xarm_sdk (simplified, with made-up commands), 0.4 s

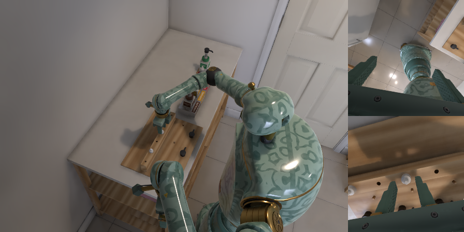R 461 -306 103, 0 0 -100, -25 -97 0, 36. L 350 218 408, 0 0 -100, 0 -100 0, 110. Base. Camera 300 562 1292, 7 -63 -77, -99 -15 3
right.set_servo_cartesian([460.7, -306.3, 103.2, -179.8, 0.0, -14.4])
right.set_gripper_position(282)
left.set_servo_cartesian([349.8, 218.1, 408.4, 180.0, 0.1, 0.0])
left.set_gripper_position(850)
base.move(0.0, 0.0, 0.0)

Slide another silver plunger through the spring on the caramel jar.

right.set_servo_cartesian([461.1, -306.7, 82.2, -179.8, -0.1, -14.4])
left.set_servo_cartesian([350.1, 218.1, 408.4, 180.0, 0.1, 0.0])
base.move(0.0, -0.1, 0.0)
